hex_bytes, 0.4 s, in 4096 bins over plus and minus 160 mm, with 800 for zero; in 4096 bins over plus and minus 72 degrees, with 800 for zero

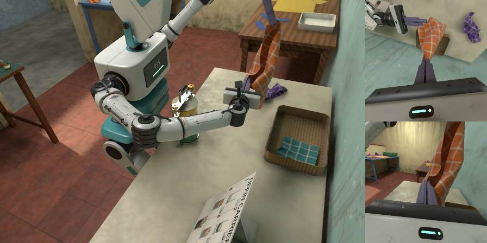R 228 585 885, 33 11 94, 94 3 -33, 2. L 309 366 946, 32 85 -42, 17 39 91, 2. Base. Camera 855, -4 66 75, 100 6 0

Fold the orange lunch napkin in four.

8187F267F7E8700809FFB81A8868B67AF89E667FFF800800800
